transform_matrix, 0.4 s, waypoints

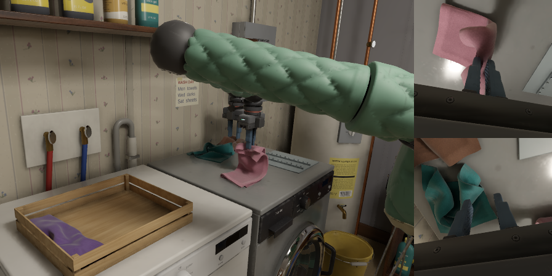R 846 -154 106, 0 0 -100, -100 -1 0, 35. L 665 -15 124, 0 0 -100, 1 -100 0, 9. Base. Camera 35 944 449, 64 -72 -26, -74 -67 4
right matrix: 0.008 -1.000 0.003 0.846 -1.000 -0.008 0.000 -0.154 0.000 -0.003 -1.000 0.106; gripper: 0.035
left matrix: 1.000 0.006 -0.005 0.665 0.006 -1.000 0.001 -0.015 -0.005 -0.001 -1.000 0.124; gripper: 0.009
base: 0.000 0.000 0.000

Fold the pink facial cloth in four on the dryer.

right matrix: 0.008 -1.000 0.004 0.850 -1.000 -0.008 -0.001 -0.144 0.001 -0.004 -1.000 0.103
left matrix: 1.000 0.006 -0.004 0.665 0.006 -1.000 -0.002 -0.050 -0.004 0.002 -1.000 0.100; gripper: 0.008
